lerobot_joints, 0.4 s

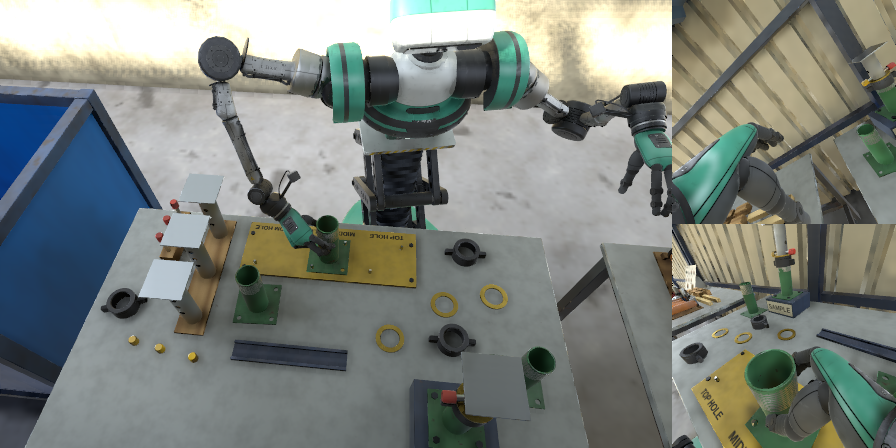R joints 13 114 -56 125 29 28 91, 319 -286 115, -13 68 -72, 98 18 -1, 52, tips 15 13 125, 23 80 125, 5 80 125, -10 43 56, -22 42 51. L joints 15 54 33 129 61 -77 12, 487 369 394, 48 -5 -88, -87 9 -48, 96, tips 15 12 123, 21 -106 124, 4 -106 125, -13 -107 122, -28 -104 102. Torso joints 208. Base. Camera 965 -317 1074, -58 5 -81, 11 99 -1
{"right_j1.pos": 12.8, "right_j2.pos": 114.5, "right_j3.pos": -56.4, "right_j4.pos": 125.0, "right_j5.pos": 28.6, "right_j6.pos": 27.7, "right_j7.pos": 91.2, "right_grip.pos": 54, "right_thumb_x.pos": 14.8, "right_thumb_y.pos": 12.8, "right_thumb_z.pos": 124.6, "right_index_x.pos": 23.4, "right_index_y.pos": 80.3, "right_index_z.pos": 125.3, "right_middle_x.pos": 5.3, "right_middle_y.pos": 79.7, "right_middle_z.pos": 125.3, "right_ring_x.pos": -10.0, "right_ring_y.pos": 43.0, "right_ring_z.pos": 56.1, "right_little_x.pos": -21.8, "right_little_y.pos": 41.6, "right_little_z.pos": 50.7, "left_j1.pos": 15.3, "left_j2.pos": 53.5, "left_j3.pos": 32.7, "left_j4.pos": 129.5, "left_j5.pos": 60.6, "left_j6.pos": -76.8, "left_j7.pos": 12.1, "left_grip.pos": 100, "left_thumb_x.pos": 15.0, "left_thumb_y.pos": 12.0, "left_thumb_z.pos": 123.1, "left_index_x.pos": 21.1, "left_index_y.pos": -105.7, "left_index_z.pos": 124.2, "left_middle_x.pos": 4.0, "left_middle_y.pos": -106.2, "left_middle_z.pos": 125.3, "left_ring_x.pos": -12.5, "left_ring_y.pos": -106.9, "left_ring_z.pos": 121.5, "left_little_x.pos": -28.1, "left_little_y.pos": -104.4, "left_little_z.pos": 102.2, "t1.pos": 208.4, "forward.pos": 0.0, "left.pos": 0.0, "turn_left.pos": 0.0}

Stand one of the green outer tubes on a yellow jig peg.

{"right_j1.pos": 12.7, "right_j2.pos": 114.0, "right_j3.pos": -56.6, "right_j4.pos": 124.9, "right_j5.pos": 28.6, "right_j6.pos": 27.3, "right_j7.pos": 90.9, "right_grip.pos": 39, "right_thumb_x.pos": 20.1, "right_thumb_y.pos": 44.8, "right_thumb_z.pos": 117.6, "right_index_x.pos": 21.5, "right_index_y.pos": 64.4, "right_index_z.pos": 123.3, "right_middle_x.pos": 5.5, "right_middle_y.pos": 63.7, "right_middle_z.pos": 121.3, "right_ring_x.pos": -10.2, "right_ring_y.pos": 42.5, "right_ring_z.pos": 55.8, "right_little_x.pos": -21.5, "right_little_y.pos": 41.6, "right_little_z.pos": 50.6, "left_j1.pos": 15.2, "left_j2.pos": 53.4, "left_j3.pos": 32.8, "left_j4.pos": 129.5, "left_j5.pos": 60.6, "left_j6.pos": -76.9, "left_j7.pos": 12.0, "left_grip.pos": 100, "left_thumb_x.pos": 15.0, "left_thumb_y.pos": 12.0, "left_thumb_z.pos": 123.1, "left_index_x.pos": 21.1, "left_index_y.pos": -105.6, "left_index_z.pos": 124.2, "left_middle_x.pos": 4.0, "left_middle_y.pos": -106.2, "left_middle_z.pos": 125.3, "left_ring_x.pos": -12.5, "left_ring_y.pos": -106.9, "left_ring_z.pos": 121.5, "left_little_x.pos": -28.1, "left_little_y.pos": -104.4, "left_little_z.pos": 102.2, "t1.pos": 208.5, "forward.pos": 0.0, "left.pos": 0.0, "turn_left.pos": 0.0}
